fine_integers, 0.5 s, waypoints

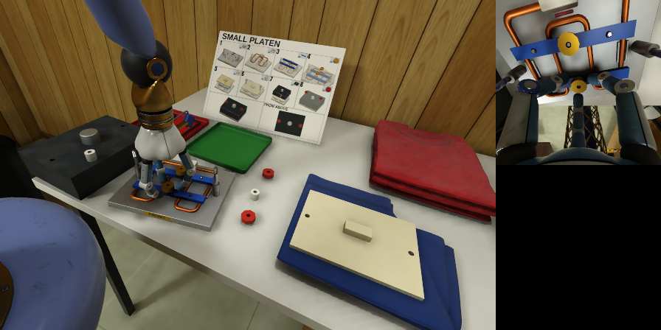R 413 35 49, 0 0 -100, -51 -86 -1, 34, tips 0 -25 146, 22 13 147, -22 12 146. Camera 109 -271 416, 74 30 -60, 42 -90 7
41287,3481,4948,-30265,8230,-35,3417,0,-2529,14649,2150,1284,14653,-2169,1227,14641

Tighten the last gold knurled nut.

41347,3479,4956,-30069,-9037,-7,3419,0,-2526,14654,2183,1227,14585,-2153,1277,14635
